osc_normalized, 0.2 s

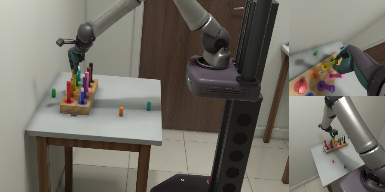R 640 -31 138, 0 -4 -100, 50 -87 4, 3, tips 15 35 124, 16 62 125, 7 45 62, -10 42 56, -22 42 51. Base. Camera 344 1515 790, -1 -90 -44, -100 -3 8

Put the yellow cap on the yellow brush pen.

[-0.001, 0.001, -0.024, 0.000, 0.000, 0.000, 1.00, -0.005, -0.041, 0.010, -0.008, 0.042, 0.011, 0.000, 0.000, 0.000, 0.000, 0.000, 0.000, 0.000, 0.000, 0.000, 0.000, 0.000, 0.000]
